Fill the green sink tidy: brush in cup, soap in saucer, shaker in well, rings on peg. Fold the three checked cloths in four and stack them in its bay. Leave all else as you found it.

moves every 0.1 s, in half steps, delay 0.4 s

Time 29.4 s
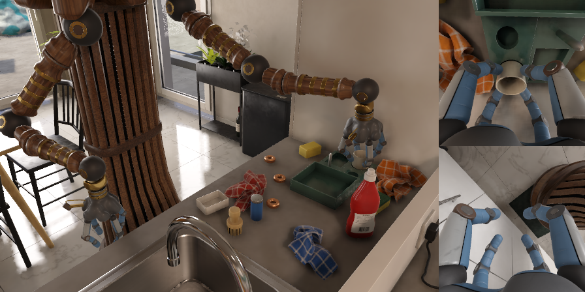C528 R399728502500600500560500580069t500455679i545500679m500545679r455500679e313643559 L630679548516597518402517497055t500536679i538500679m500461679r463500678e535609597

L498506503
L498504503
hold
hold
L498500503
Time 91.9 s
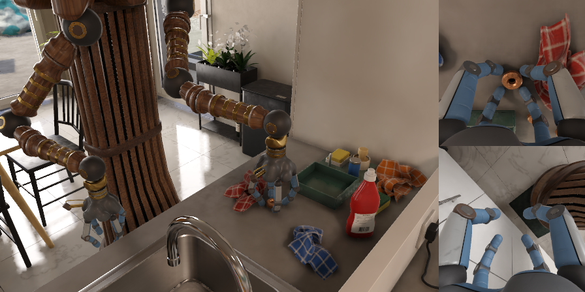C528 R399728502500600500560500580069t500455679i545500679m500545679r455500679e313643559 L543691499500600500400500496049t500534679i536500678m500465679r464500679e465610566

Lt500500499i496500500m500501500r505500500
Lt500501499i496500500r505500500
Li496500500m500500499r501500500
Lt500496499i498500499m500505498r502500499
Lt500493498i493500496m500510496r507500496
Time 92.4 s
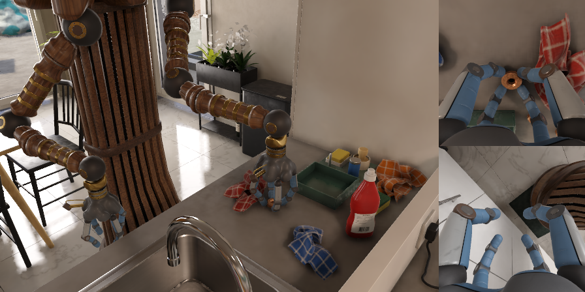C528 R399728502500600500560500580069t500455679i545500679m500545679r455500679e313643559 L543691499500600500400500496039t500528679i531500679m500470680r469500679e465610566

Lt500491496i489500494m500514494r512500494
hold
hold
Lt500492497
hold
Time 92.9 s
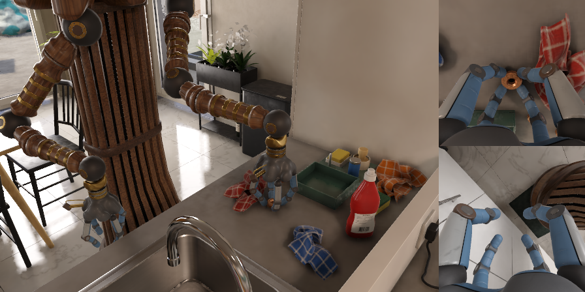C528 R399728502500600500560500580069t500455679i545500679m500545679r455500679e313643559 L543691499500600500400500496037t500528679i529500679m500471679r471500679e465610566

hold
L501486503
L501474503
L498470503
L500470504
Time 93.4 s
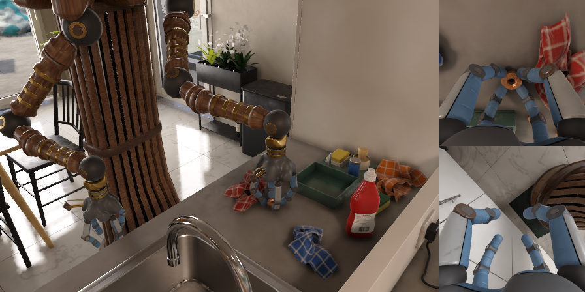C528 R399728502500600500560500580069t500455679i545500679m500545679r455500679e313643559 L543691499500600500400500496036t500527678i528500678m500472679r472500678e465610566

L509454509
L518438517
L521430521e502470488
L525434525
L543456538
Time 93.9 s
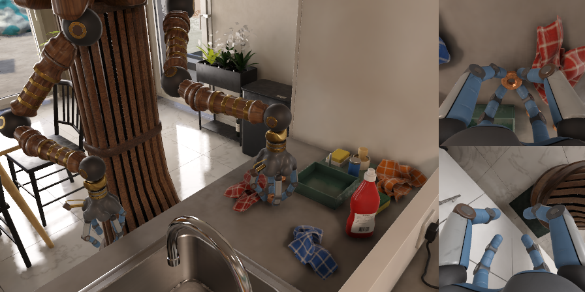C528 R399728502500600500560500580069t500455679i545500679m500545679r455500679e313643559 L543685499500600500400500496036t500527679i528500678m500472679r472500678e463608565

L562480553
L570492560
L570492560e542498503
L568490559i491501496r511499495e543494501
L568488559e545498505
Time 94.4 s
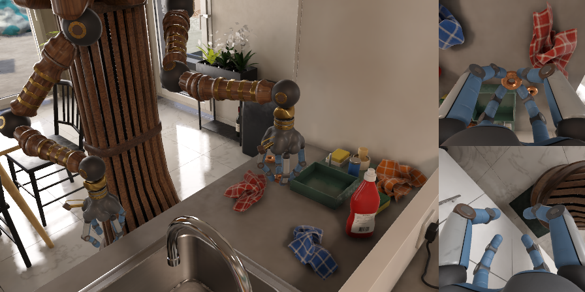C528 R399728502500600500560500580069t500455679i545500679m500545679r455500679e313643559 L553669506500600500400500497036t500527679i528500678m500472679r472500678e467603563

L569490561e548500508
L569490561e552498509
L570490560e554496510
L570490560e553494511
L568490559e557494513
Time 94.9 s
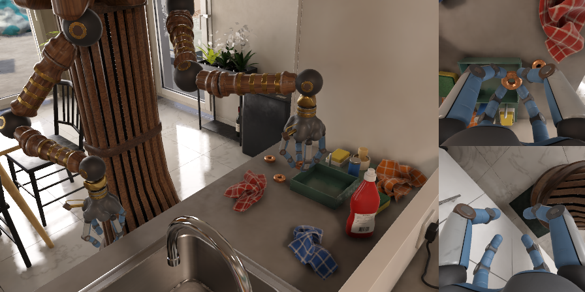C528 R399728502500600500560500580069t500455679i545500679m500545679r455500679e313643559 L571667521500600500400500497036t500527679i528500678m500472679r472500678e476603564

L565492557e553496516
L551502544e540500515
L534512530t500491496r510499496e530504512
L523518524e520504509
L521516523
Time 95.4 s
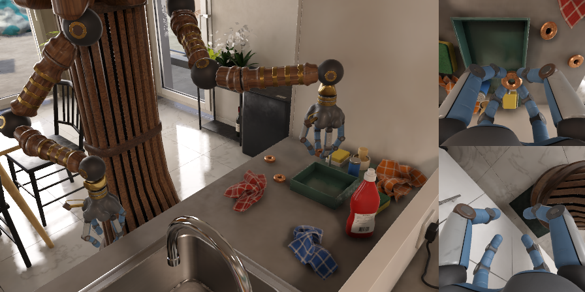C528 R399728502500600500560500580069t500455679i545500679m500545679r455500679e313643559 L590664537500600500400500497036t500527679i528500678m500472679r472500678e491602567

L513508514
hold
hold
hold
L501502503
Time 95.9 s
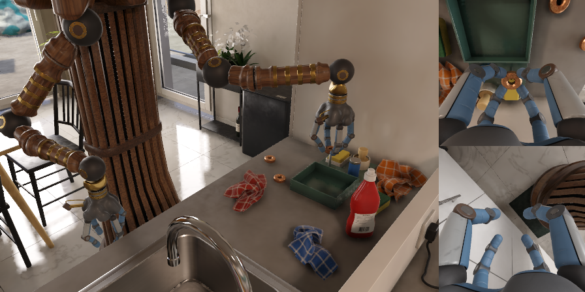C528 R399728502500600500560500580069t500455679i545500679m500545679r455500679e313643559 L600668545500600500400500497036t500527678i528500678m500472679r472500678e500603570

L501506503i492500497m501513494
L499508502
L498510503
L498510503
L499510502
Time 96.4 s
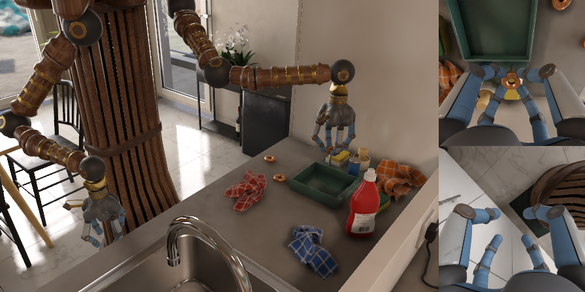C528 R399728502500600500560500580069t500455679i545500679m500545679r455500679e313643559 L601668545500600500400500497036t500527678i528500678m500472679r472500679e500603571

L501510503
L500512504
L498514503
L499514502
L501516503
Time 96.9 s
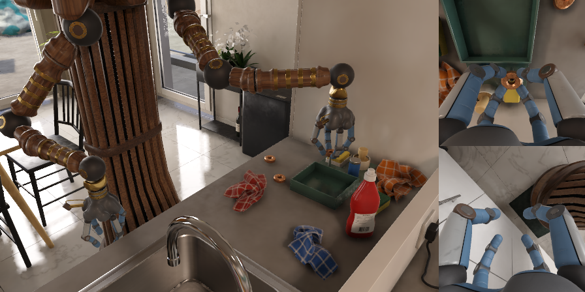C528 R399728502500600500560500580069t500455679i545500679m500545679r455500679e313643559 L601672545500600500400500496036t500527678i529500678m501472679r472499678e500605572

L500516504
L498516503
L499514502
hold
hold
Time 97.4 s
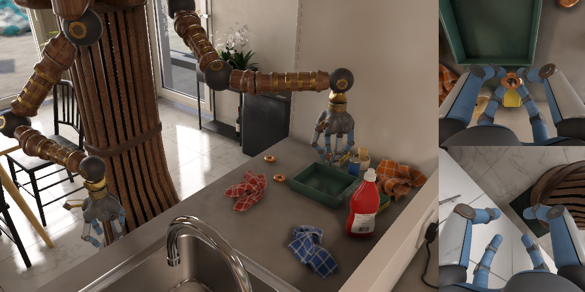C528 R399728502500600500560500580069t500455679i545500679m500545679r455500679e313643559 L601676545500600500400500496036t500527678i529500678m501472679r472499678e501606572

hold
L498500503t500495498i496500498m500507497r505500498
Lt500501500i499500500m500501500r501500500
Li501500500m500499500r499500500
Lt500502500i502500500m500498500r498500500
Lt500502500i502500500r498500500
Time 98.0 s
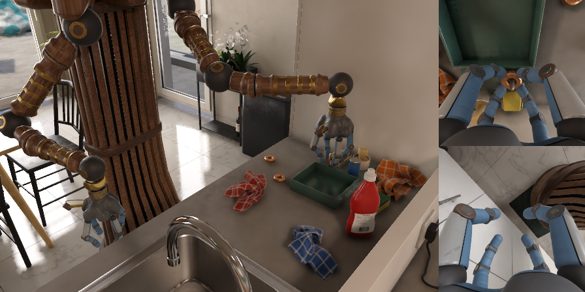C528 R399728502500600500560500580069t500455679i545500679m500545679r455500679e313643559 L601679545500600500400500496036t500527678i529500678m501472679r472499678e501608573

Lt500503500i503500500m500497500r497500500
Lt500505500i505500500m500495500r495500500
Lt500505500i504500500r495500500
Lm499497500
hold
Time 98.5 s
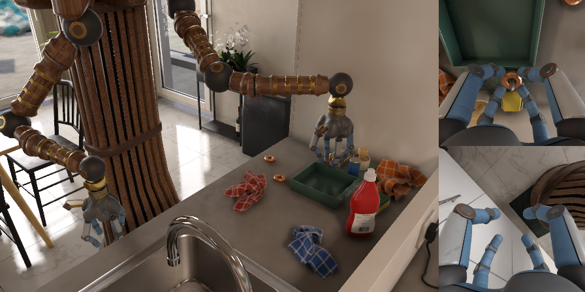C528 R399728502500600500560500580069t500455679i545500679m500545679r455500679e313643559 L601679545500600500400500496042t500530679i531500679m501469679r470500679e500608573

hold
hold
L499476502
L499454502
L501446503
L496450503t500502500i503500500m500497500r497500500e498474487
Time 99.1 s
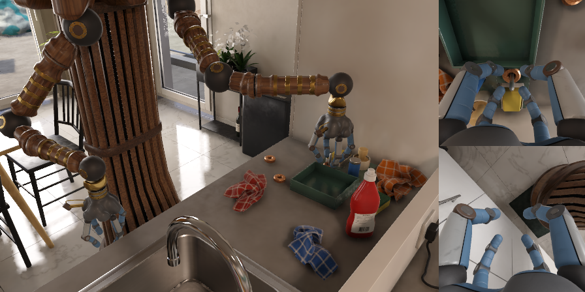C528 R399728502500600500560500580069t500455679i545500679m500545679r455500679e313643559 L601679545500600500400500496052t500536679i535500679m500465679r465500679e500608573

L473468499t500505500i505500500m500495500r495500500
L449486492
L439492491
L437494490
L427508487
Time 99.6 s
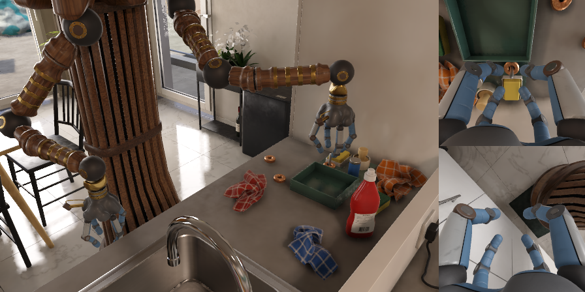C528 R399728502500600500560500580069t500455679i545500679m500545679r455500679e313643559 L599667545500600500400500496056t500538679i538500679m500462679r462500679e497603570

L417518485
L412520485e421522497
L410522484e420518499
L410522484e422520504
L414524486e429522508
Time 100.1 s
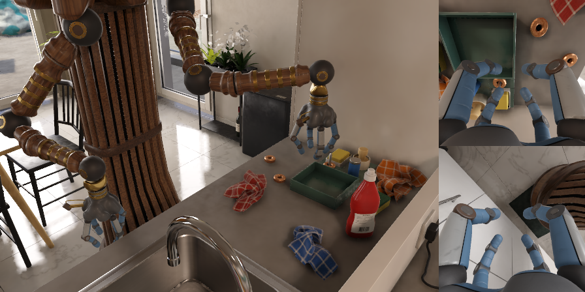C528 R399728502500600500560500580069t500455679i545500679m500545679r455500679e313643559 L581668541501600500400501496061t500541679i540500679m500460679r460500679e483608568

L435538489e448522512
L460550494e470522513
L482534499
L496510503
hold
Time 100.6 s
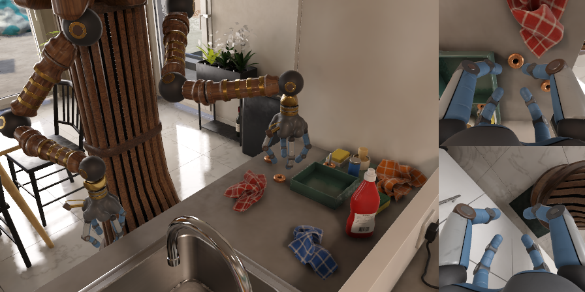C528 R399728502500600500560500580069t500455679i545500679m500545679r455500679e313643559 L556676536501600500400501496062t500541679i540500679m500460679r460500679e457616569

hold
hold
hold
L500522500
L501544498
L500538500
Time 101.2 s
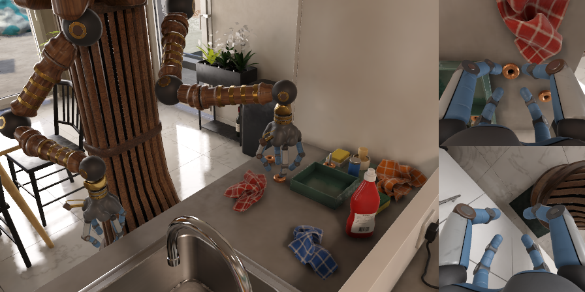C528 R399728502500600500560500580069t500455679i545500679m500545679r455500679e313643559 L554681536500600500400500496062t500541679i540500679m500460679r460500679e456618571

L499522502
L498516503
L500514504
L501508503
hold
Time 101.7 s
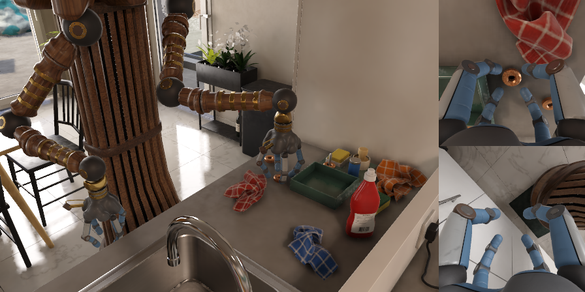C528 R399728502500600500560500580069t500455679i545500679m500545679r455500679e313643559 L554688535500600500400500497062t500541679i540500679m500460679r460500679e457621572

hold
Lt500497500i497500500m500503500r503500500
Lt500495500i495500500m500505500r505500500
Lt500495500m500505500r505500500
Lt500495500i495500500m500505500r506500500
Lt500495500i495500500m500505500r505500500
Lt500495500i495500500m500505500r505500500
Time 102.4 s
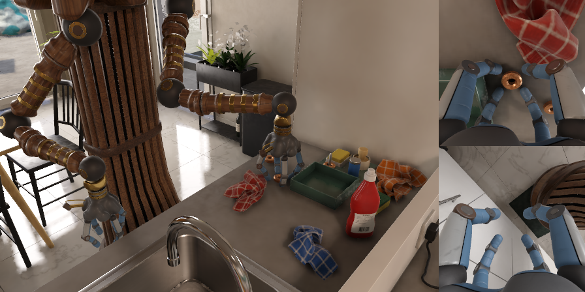C528 R399728502500600500560500580069t500455679i545500679m500545679r455500679e313643559 L554691535500600500400500496060t500540679i540500679m500460679r460500679e457622573

Lt500495500i495500500m500506500r506500500
Lt500495500i495500500m500506500r506500500
Lt500499500i495500500m500501500r506500500
Lt500497499i496500498m500505498r504500498
Lt500494496i492500495m500509495r508501495
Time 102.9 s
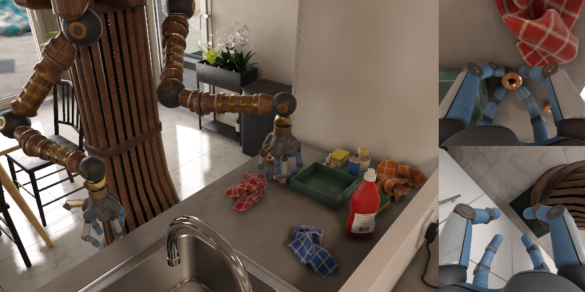C528 R399728502500600500560500580069t500455679i545500679m500545679r455500679e313643559 L554691535500600500400500496044t500532679i532500679m500468679r468500679e457622573

Lt500491495i487500493m500513493r513501493
Lt500492496i488500494m500512494r512501494
hold
Li490499496m500510496
hold
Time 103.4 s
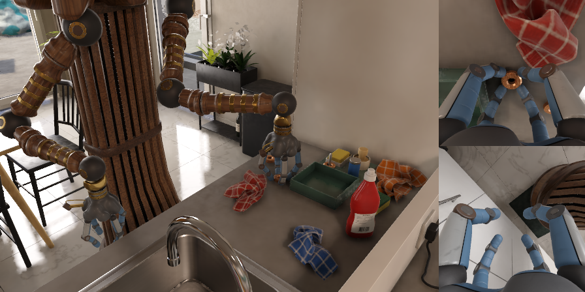C528 R399728502500600500560500580069t500455679i545500679m500545679r455500679e313643559 L554691535500600500400500496039t500529679i530500679m500470679r471499679e457622573

hold
L498488503
L498476503
L501470503
L503468504
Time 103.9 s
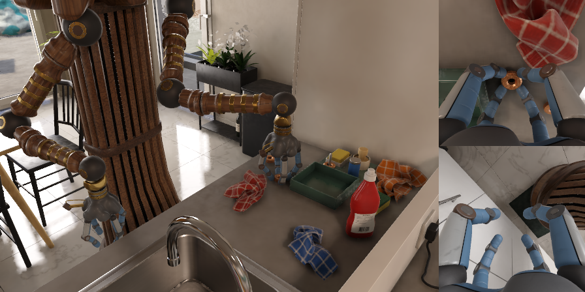C528 R399728502500600500560500580069t500455679i545500679m500545679r455500679e313643559 L554691535500600500400500496037t500528678i529500678m500472678r472500678e457622573

L511454504e509474484
L521438507e518466480
L527430508e524466481
L531436510e529468482
L548456513
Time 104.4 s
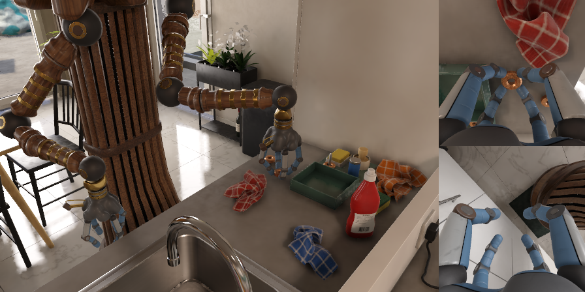C528 R399728502500600500560500580069t500455679i545500679m500545679r455500679e313643559 L554684535500600500400500497037t500528678i529500678m500472678r472500678e457620572

L566476516
L575486521
L573486520i489499495m499511495
L573484520
L574484519
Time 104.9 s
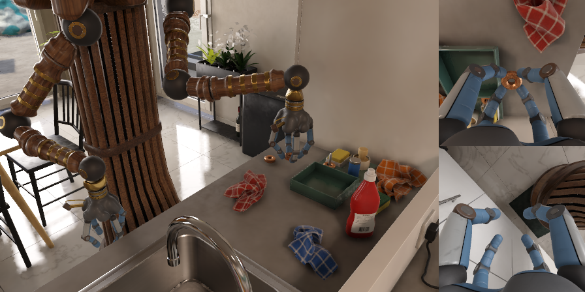C528 R399728502500600500560500580069t500455679i545500679m500545679r455500679e313643559 L567668538500600500400500496037t500528678i529500678m500472678r472500678e468611567

L574486519
L570488518e562476507
L555500517e549482507
L539512513
L531516510
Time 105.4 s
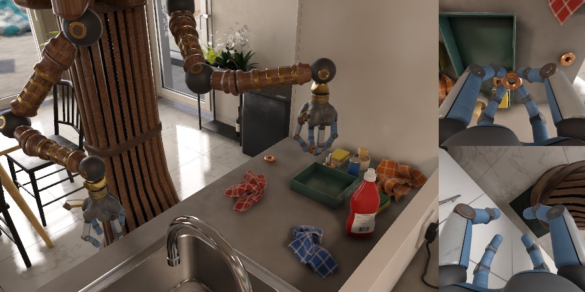C528 R399728502500600500560500580069t500455679i545500679m500545679r455500679e313643559 L588665543499600501400499497037t500528678i529500678m500472678r472500678e488606568

L529514509
L518508508
L504502505
hold
hold
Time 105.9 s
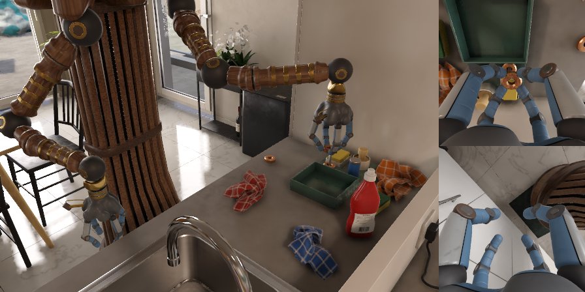C528 R399728502500600500560500580069t500455679i545500679m500545679r455500679e313643559 L600667545500600500400500497037t500528678i529500678m500472678r472500678e500603571

L499502502
L499506502
L499508502
L499510502
L499510502
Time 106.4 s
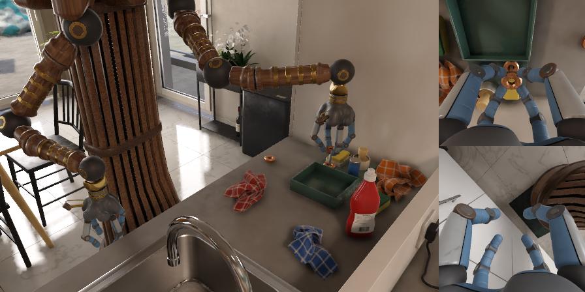C528 R399728502500600500560500580069t500455679i545500679m500545679r455500679e313643559 L601668546500600500400500496037t500528678i529500678m500472678r472500678e500603571

L500510504
L500510504
L500512504
L499514502
L499516502
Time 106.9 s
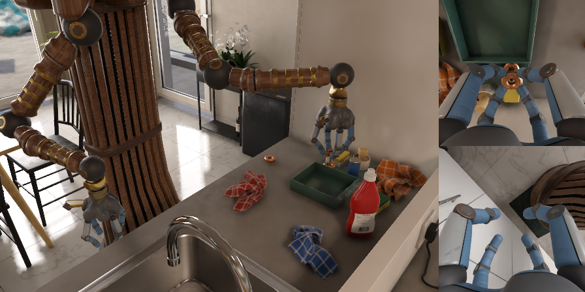C528 R399728502500600500560500580069t500455679i545500679m500545679r455500679e313643559 L601671545500600500400500496037t500528678i529500678m500472678r472500678e500605571

L500516504
L500516504
L499516502
L499514502
hold
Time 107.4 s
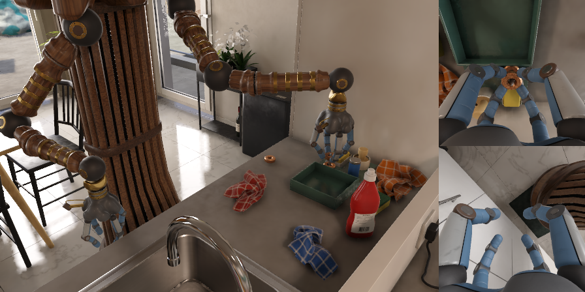C528 R399728502500600500560500580069t500455679i545500679m500545679r455500679e313643559 L601676545500600500400500496037t500528678i529500678m500472678r472500678e500607572

L498502503
Lm498510496r510501496
hold
L501498503t500495498i492499497m499508497r508501497
Lt500498499i497500499m500503499r503500499
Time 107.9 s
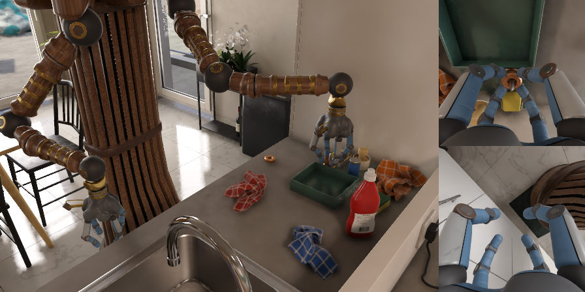C528 R399728502500600500560500580069t500455679i545500679m500545679r455500679e313643559 L601679545500600500400500496037t500528678i529500678m500472678r472500678e500608573

Lt500501500i501500500m501500500r500500499
Lt500501500i502500500m501499500r499500500
Lt500502500i502500500m500498500r498500500
Lt500502500i502500500m500497500r498500500
Lt500504500i504500500m500496500r496500500
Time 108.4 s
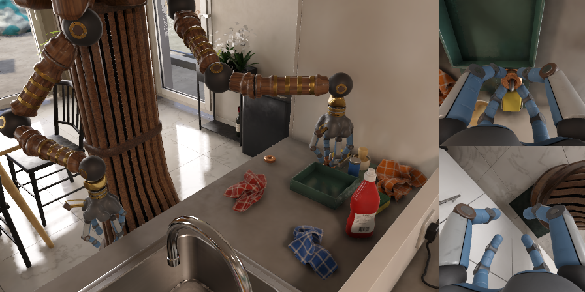C528 R399728502500600500560500580069t500455679i545500679m500545679r455500679e313643559 L601679545500600500400500496039t500529678i529500678m500471679r471500679e500608573

Lt500504500m500496500r496500500
Li503500500m500497500r496500500
Lt500502500m500498500
hold
hold
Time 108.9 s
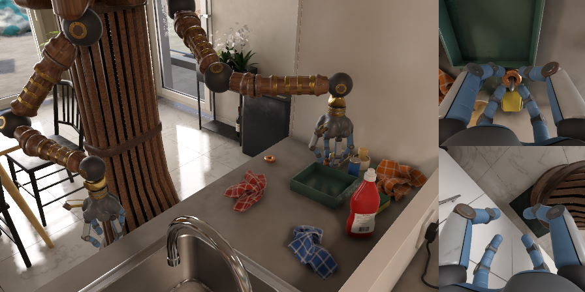C528 R399728502500600500560500580069t500455679i545500679m500545679r455500679e313643559 L601679545500600500400500496046t500533679i533500678m500467679r468500679e500608573

Li501500500
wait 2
L498476503
L498454503e497476489
L499446502
L497450505t500503500i503500500m500496500r496500500
L478468515t500505500i505500500m500495500r494500500
L454486525m500495500r495500500
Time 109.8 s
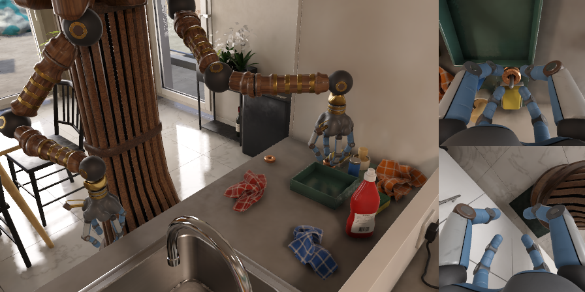C528 R399728502500600500560500580069t500455679i545500679m500545679r455500679e313643559 L601675545500600500400500496051t500536679i536500678m500465679r465500679e500608573

L443494528
L440496530e443520491
L432504535e434526495
L425514540e427536503
L419518542e425538506
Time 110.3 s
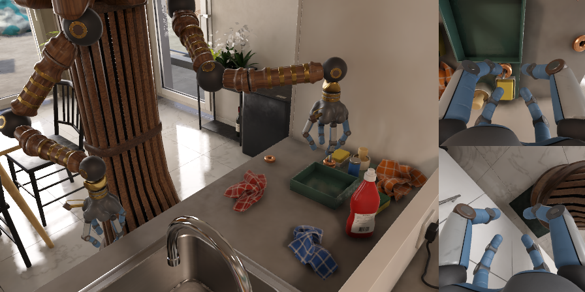C528 R399728502500600500560500580069t500455679i545500679m500545679r455500679e313643559 L592666549501600499400501496061t500540679i540500678m500460679r460500679e490607569

L419518542e422520500
L419518542e420504496
L418518541e419504501
L419518542e420492496
L422520541e424492501
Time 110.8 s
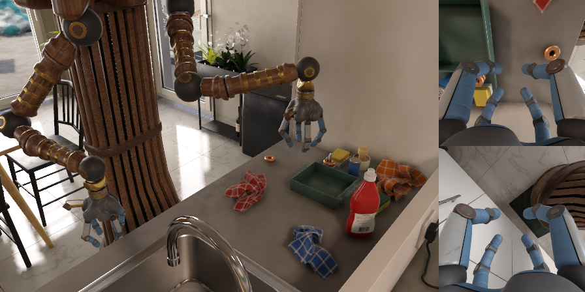C528 R399728502500600500560500580069t500455679i545500679m500545679r455500679e313643559 L572669559501600499400501497062t500540679i541500679m500459679r459500679e469616569

L440536530e442512513
L463550521e464524519
L483536514e484516512
L494512506
hold
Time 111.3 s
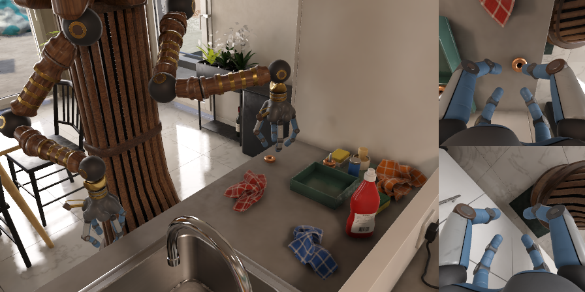C528 R399728502500600500560500580069t500455679i545500679m500545679r455500679e313643559 L551676569501600499400501497062t500540679i541500679m500459679r459500679e448617571

hold
L498522499
L498544499
L499538502
L499522502
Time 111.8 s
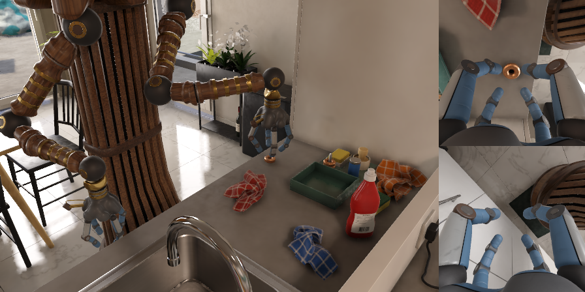C528 R399728502500600500560500580069t500455679i545500679m500545679r455500679e313643559 L549681570500600500400500496062t500540679i541500679m500459679r459500679e446619572

L499516502
L501516503
hold
L500502504
hold
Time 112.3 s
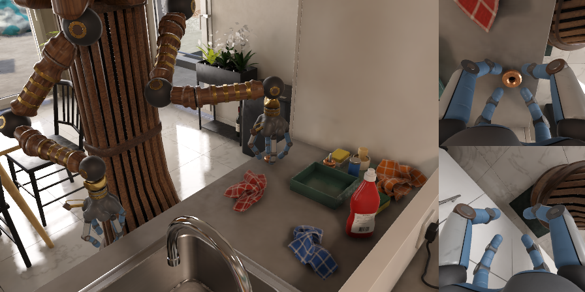C528 R399728502500600500560500580069t500455679i545500679m500545679r455500679e313643559 L549689570500600500400500497062t500540679i541500679m500459679r459500679e445622574

hold
Lt500498500i498500500m500502500r502500500
Lt500496500i496500500m500505500r505500500
Lt500496500
Lt500496500i496500500m500505500r505500500
Lt500496500i496500500m500505500r505500500
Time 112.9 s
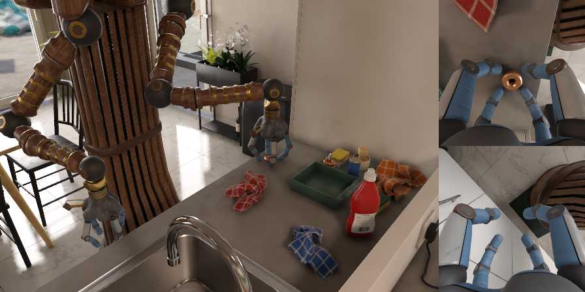C528 R399728502500600500560500580069t500455679i545500679m500545679r455500679e313643559 L549691570500600500400500497062t500540679i541500679m500459679r459500679e445623575

Lt500496500i496500500m500505500r505500500
Lt500496500i496500500m500505500r505500500
Lt500496500i496500500m500505500r505500500
Lt500496500i496500500m500505500r505500500
Lt500496500i496500500m500505500r505500500
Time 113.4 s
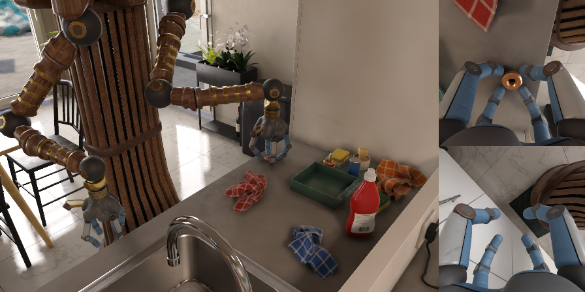C528 R399728502500600500560500580069t500455679i545500679m500545679r455500679e313643559 L549691570500600500400500496047t500533679i534500679m500467679r467500679e445623575

Lt500496500i495500500m500505500r505500500
L499500502t500501500i495500500m500500499r500500499
Lt500497498i496500498m500505497r505500497
Lt500494497i493500496m500510495r509500495
Lt500491496i490500494m500513494r514500494
Lt500494498i493500497m500509497r509500497
